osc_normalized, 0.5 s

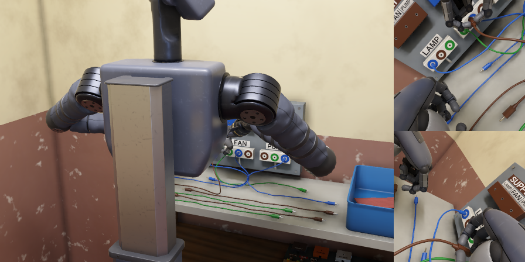R 533 16 125, 20 22 -95, 44 85 29, 0, tips 16 37 105, 19 56 107, 7 45 63, -10 42 56, -22 41 51. L 434 160 84, 10 5 -99, -97 23 -8, 9, tips 17 -30 106, 18 -64 108, 6 -44 74, -10 -40 66, -21 -39 60. Base. Camera -971 -456 673, 90 34 -28, 35 -94 -2

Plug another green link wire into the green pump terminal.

[0.216, 0.522, -0.186, 0.058, -0.098, 0.415, 0.99, 0.000, 0.000, 0.000, 0.000, 0.000, 0.000, 0.000, 0.000, 0.000, 0.000, 0.000, 0.000, 0.000, 0.000, 0.000, -0.190, 0.388, -0.274, 0.021, 0.067, 0.246, 0.83, 0.000, 0.000, 0.000, 0.000, 0.000, 0.000, 0.000, 0.000, 0.000, 0.000, 0.000, 0.000, 0.000, 0.000, 0.000, 0.000, 0.000, 0.000]
